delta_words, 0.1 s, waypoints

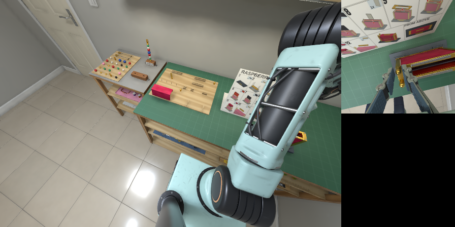R 565 562 304, 0 100 1, 92 0 -40, 22. Base. Camera 720, 0 85 52, 100 0 0

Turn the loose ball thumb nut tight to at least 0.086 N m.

R right 0 ccw 28 B500499500
